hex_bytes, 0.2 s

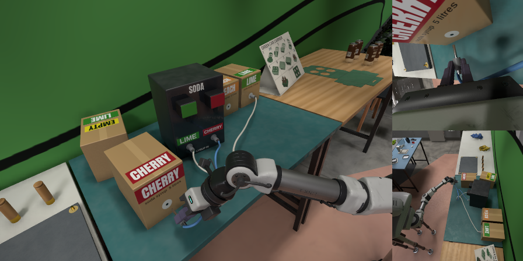R -82 501 347, -66 75 3, 65 55 53, 17. Camera 559, -5 55 83, 100 9 0

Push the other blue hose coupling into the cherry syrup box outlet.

84180481B8347BD829FFF
